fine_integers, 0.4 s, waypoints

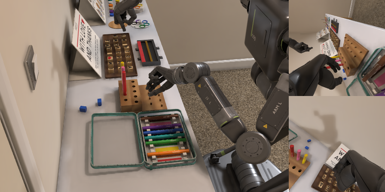R 564 -253 252, 0 0 -100, 100 5 0, 0, tips 21 44 80, 18 47 124, 6 44 75, -10 40 67, -22 39 60. L 476 30 123, 76 4 -65, -6 100 0, 20, tips 15 -29 125, 23 -64 126, 6 -64 125, -10 -40 66, -22 -39 59. Base. Camera 573 1014 851, -6 -79 -61, -100 8 -1
56366,-25279,25215,-21634,-22743,-5,0,2118,4385,8030,1772,4732,12442,602,4353,7456,-1020,4015,6654,-2209,3884,5965,47620,3047,12302,-676,22816,295,1979,1453,-2938,12458,2340,-6441,12573,646,-6393,12511,-986,-4048,6609,-2159,-3887,5916,0,0,0

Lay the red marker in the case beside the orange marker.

56343,-25335,25213,-21635,-22741,-23,0,2142,4458,8034,1735,4789,12408,601,4353,7448,-1037,3985,6704,-2163,3873,6032,50653,-3998,13186,-460,18209,302,2000,1444,-2909,12465,2339,-6446,12571,643,-6333,12511,-987,-4047,6556,-2131,-3887,5836,16,-8,0
